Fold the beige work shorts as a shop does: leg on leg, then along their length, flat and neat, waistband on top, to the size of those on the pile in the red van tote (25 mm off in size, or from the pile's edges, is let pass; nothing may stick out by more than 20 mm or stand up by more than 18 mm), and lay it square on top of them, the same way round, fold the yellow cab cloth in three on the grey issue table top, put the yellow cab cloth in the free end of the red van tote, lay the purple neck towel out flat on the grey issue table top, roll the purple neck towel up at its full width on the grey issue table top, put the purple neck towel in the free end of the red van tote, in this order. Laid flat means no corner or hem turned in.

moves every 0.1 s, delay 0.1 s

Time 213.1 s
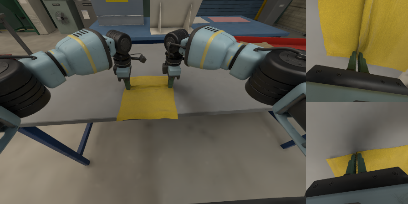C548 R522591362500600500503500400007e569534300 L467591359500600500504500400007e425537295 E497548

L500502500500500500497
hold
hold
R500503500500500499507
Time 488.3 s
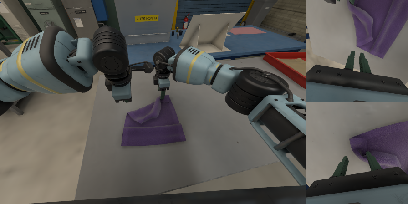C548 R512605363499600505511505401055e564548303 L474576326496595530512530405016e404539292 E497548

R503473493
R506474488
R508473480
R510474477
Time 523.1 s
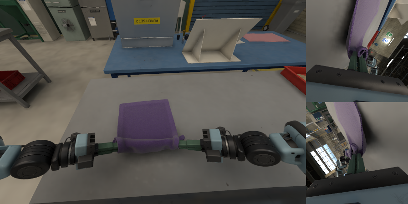C548 R523599290411539522531589467003e636539257 L469599288587539528529411536005e359541247 E497548

R500500500482508504500 L501500500482492494500
R500500500482508504500 L501500500483492495500e499504497
R499500500482508504500 L500500500483492494500
R499500500482508503500 L499500500482492494500
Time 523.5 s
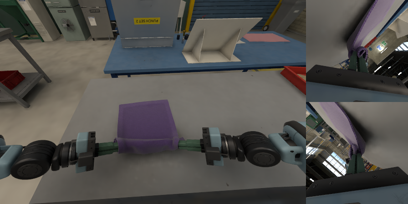C548 R523599290411539522520578441003e636539258 L470599288587540528516422560005e359541248 E497548

R500500500482508503500 L500500500482492494500
R500500499482508504500 L500500500482492494500
R500500499482508505500 L500500500483492494500
R500500500482508504500 L500500500483492495500
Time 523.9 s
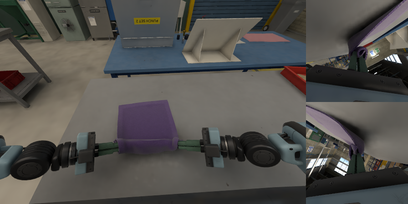C548 R523599290411540522507560420003e636539258 L470599288587539528501440580004e359541248 E497548

R500500500482508504500 L500500500482492494500
R501500500482508504500 L500500500482492494500
R501500500482508504500 L499500500483492494500
R500499500482507504500 L499500500483492494500
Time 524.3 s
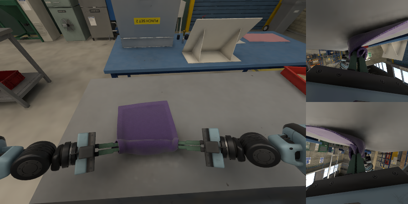C548 R523599290411540522493537407003e637542256 L470599288587540528487463592004e359542247 E497548

R500500500482507504500 L499500501483492494500
R501500500482508504500 L499500501482492494500
R501500500486507503500 L500500500486494496500
L500500500493497498500
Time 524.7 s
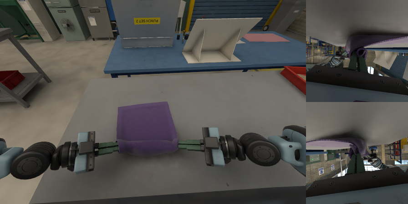C548 R523599290411540522481511402003e638545254 L469599288587540528474489596004e358544245 E497548

hold
hold
L499500500
hold
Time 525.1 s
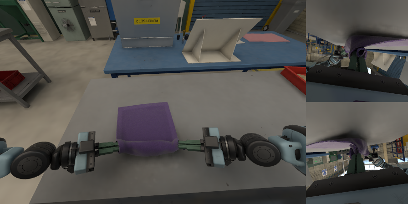C548 R523599290411540522479508402003e638543255 L470599288587540528473493596004e358544246 E497548

hold
hold
R500501500492503502500 L500501500493497498500
R500502501485506503500 L499503499486493496500
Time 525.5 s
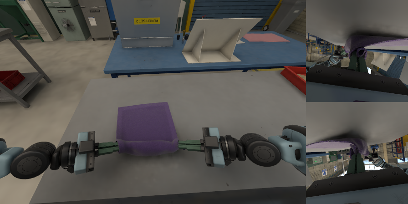C548 R523599290411540522479507402003e637543255 L470599288587540528472493596004e358544245 E497548

R501503501482508503500 L499503499483492495500
R501503501482508503500 L499503500483492495500
R501503501482508504500 L498503500482492495500
R502503501483508504500 L499503500483492495500
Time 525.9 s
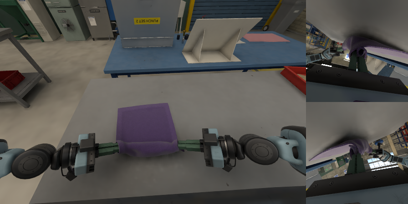C548 R523600290411540522469480407003e637544255 L469600288587540528462519591004e358543246 E497548

R502503501483508503500 L499503500483492495500
R501502501483508503500 L499503500483492494500
R501503501482508503500 L498503500483492494500
R501503500482508503500 L498503499483492495500
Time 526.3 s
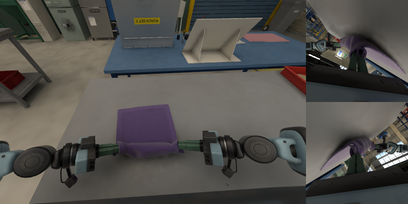C548 R524601291411540522460456420003e638545255 L469601288587540528455544577004e358545246 E497548

R501503501483508503500 L499503499483491495500
R501503501483508503500 L499503500483491495500
R502503501483508503500 L498503500483492495500
R502503501483508503500 L498503500483492495500
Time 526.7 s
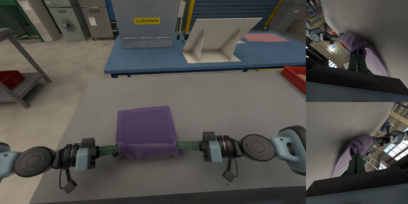C548 R524602291412541522455435439003e637545255 L469602288587541528450565558004e358545246 E497548

R502503501482508503500 L498503500483492495500
R501503501482508504500 L499502499483492495500
R500502501487506503500 L499502499487494496500
R500501500494503501500 L500501500494497498500
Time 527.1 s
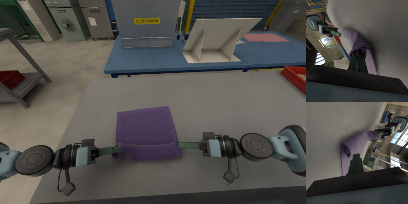C548 R524604292412541522453420463000e637546255 L468603287586542528450580534004e358545245 E497548

hold
hold
R502499500500500500520 L500501499
R504499499 L499502498
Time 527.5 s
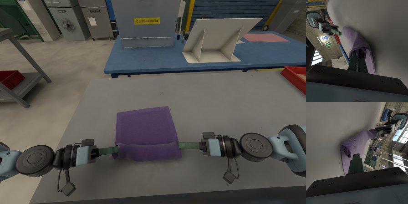C548 R524604292412542522453418466000e637546255 L468604288586542528451581531004e358545245 E497548

R505498499 L499504497499500500500
R505498499 L499504497
R505498499 L499504498
R504499500 L499503498
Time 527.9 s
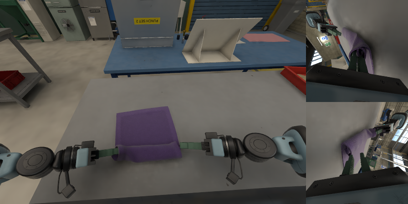C548 R527603291412542522453418466020e638545253 L468605286586542528451582530004e358546245 E497548

R502499500
R501500500
hold
hold
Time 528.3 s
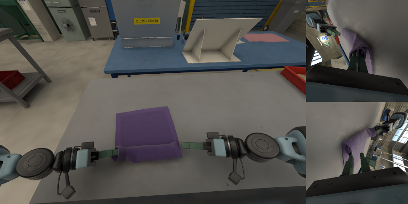C548 R527603291412542522453418466020e639545251 L467606286586542528451582530004e358547244 E497548

L500500500500500500516
R501499500
R502499500 L499500500
R502499500
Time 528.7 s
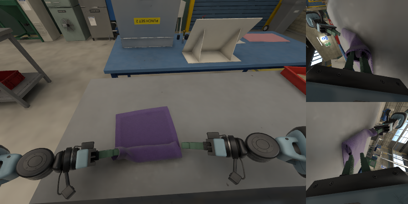C548 R528603291412542522453418466020e639545251 L467606286586542528451582530019e358547244 E497548

R503499501 L499500500
R503499501 L498500500
R503499500 L496500500
R503499499 L495499499
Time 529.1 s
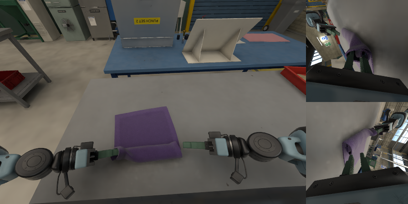C548 R529602291412542522453418466020e640545249 L467606286586542528451582530019e357547243 E497548

R504498499 L493498499
R505498499 L490498498
R506498499 L488498498
R506498499 L486497498
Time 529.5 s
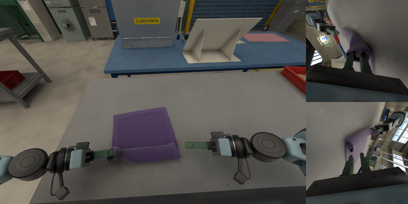C548 R531601291412542522453418466020e641545247 L463605285586542528451581530019e356547239 E497548

R507498499 L484496498
R506498499 L484496498
R504498499 L490498499
hold
